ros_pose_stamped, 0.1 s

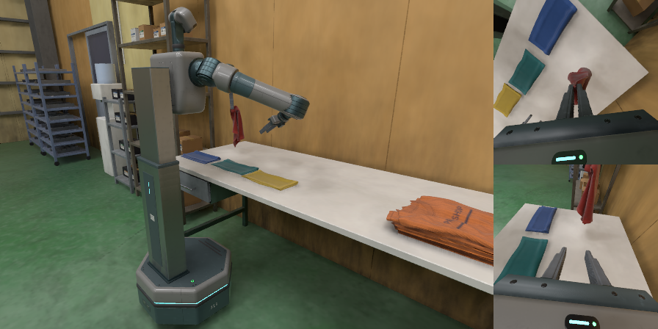R 559 -137 1009, 0 80 -60, 100 0 -1, 47. L 569 187 1133, 0 -11 -99, 66 75 -8, 9. Base. Camera -791 -1391 1356, 66 69 -30, 72 -69 -1
right_pose: {position: {x: 0.5589, y: -0.1372, z: 1.0093}, orientation: {x: -0.632, y: -0.631, z: -0.316, w: 0.320}}
right_gripper: {position: 0.0467}
left_pose: {position: {x: 0.5685, y: 0.1867, z: 1.1333}, orientation: {x: 0.353, y: 0.934, z: -0.049, w: 0.018}}
left_gripper: {position: 0.0089}
base: {forward: 0.0000, left: 0.0000, turn_left: 0.000}

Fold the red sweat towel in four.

right_pose: {position: {x: 0.5627, y: -0.1362, z: 1.0158}, orientation: {x: -0.617, y: -0.616, z: -0.344, w: 0.348}}
left_pose: {position: {x: 0.5734, y: 0.1536, z: 1.1659}, orientation: {x: 0.353, y: 0.933, z: -0.063, w: 0.023}}
left_gripper: {position: 0.0055}
base: {forward: -0.0001, left: 0.0001, turn_left: 0.000}
